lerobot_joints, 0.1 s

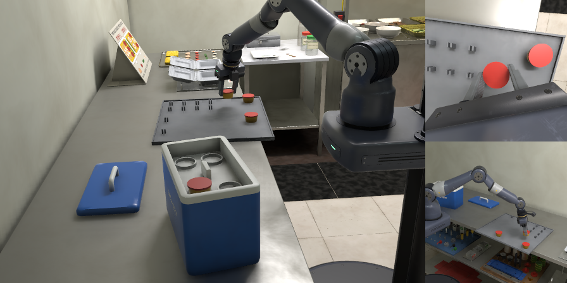R joints 58 70 47 -6 45 13, 411 -588 73, 10 -29 -95, -92 -38 2, 49. Torso joints 582. Base. Camera 542 1224 629, -3 -92 -39, -100 5 -4
{"j1.pos": 57.9, "j2.pos": 70.2, "j3.pos": 47.4, "j4.pos": -5.6, "j5.pos": 44.8, "j6.pos": 13.0, "grip.pos": 45, "t1.pos": 581.7, "forward.pos": 0.0, "left.pos": 0.0, "turn_left.pos": 0.0}

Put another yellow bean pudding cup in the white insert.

{"j1.pos": 54.8, "j2.pos": 63.3, "j3.pos": 58.5, "j4.pos": -5.0, "j5.pos": 41.6, "j6.pos": 10.4, "grip.pos": 43, "t1.pos": 581.6, "forward.pos": 0.0, "left.pos": -0.1, "turn_left.pos": 0.0}
